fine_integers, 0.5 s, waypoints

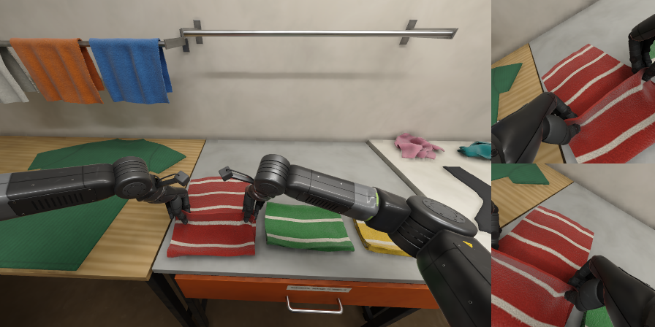R 494 -1 217, -27 20 -94, 96 1 -27, 0, tips 15 36 125, 21 48 125, 4 47 125, -12 47 121, -28 85 110. L 482 185 216, -28 -19 -94, -96 9 27, 0, tips 16 -42 124, 22 -52 126, 5 -49 126, -12 -47 121, -27 -49 110. Base. Head 0 30. Camera 147 1 680, 80 0 -60, 0 -100 0
49413,-131,21666,-19985,-19648,668,0,1521,3559,12488,2141,4817,12494,381,4709,12504,-1245,4676,12136,-2778,8546,10977,48158,18526,21609,19129,-20441,-796,0,1585,-4198,12384,2168,-5248,12632,490,-4908,12591,-1248,-4729,12118,-2712,-4908,10951,0,0,0,11,5200

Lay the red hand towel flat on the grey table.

51788,-183,20050,-19646,-19204,1269,0,2090,7622,10200,1869,2634,11350,544,3574,11892,-1245,4669,12116,-2776,8549,10976,50307,18409,19943,18843,-20023,-1398,0,2086,-7925,10139,1859,-2643,11345,533,-3639,11886,-1248,-4768,12116,-2708,-4905,10951,-5,1,0,11,5200
